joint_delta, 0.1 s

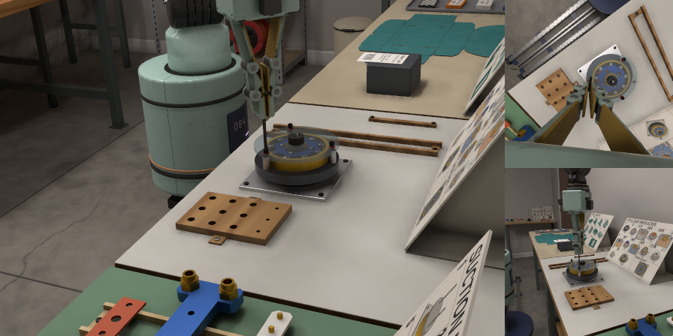R joints 52 25 108 0 47 170, 460 -543 987, 0 0 -100, 66 75 0, 4. Torso joints 11. Base. Camera 934 -1580 1413, -39 81 -43, 91 41 -6

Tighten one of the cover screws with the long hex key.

R500498498500504495496 B500500500
